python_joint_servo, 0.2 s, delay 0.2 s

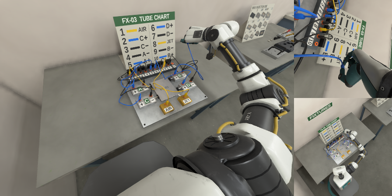R joints 28 76 95 79 -49 -67, 583 -571 181, 63 -47 -62, 59 80 0, 2, tips 18 34 106, 19 57 108, 6 45 63, -10 43 56, -22 41 51. Torso joints 208. Base. Head -27 48. Camera 141 -41 487, 46 -30 -84, -45 -89 7
arm.servo_j([0.493, 1.321, 1.664, 1.385, -0.862, -1.170])
arm.gripper.move(0.002)
arm.move_thumb(0.018, 0.034, 0.106)
arm.move_index(0.019, 0.057, 0.108)
arm.move_middle(0.006, 0.045, 0.063)
arm.move_ring(-0.010, 0.043, 0.056)
arm.move_little(-0.022, 0.041, 0.051)
torso.move(0.208)
base.move(0.000, 0.000, 0.000)
head.move(-0.469, 0.838)

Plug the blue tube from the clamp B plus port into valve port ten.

arm.servo_j([0.709, 1.029, 1.739, 0.915, -1.270, -0.763])
arm.gripper.move(0.000)
arm.move_thumb(0.019, 0.042, 0.102)
arm.move_index(0.020, 0.049, 0.103)
arm.move_ring(-0.011, 0.042, 0.056)
arm.move_little(-0.021, 0.041, 0.052)
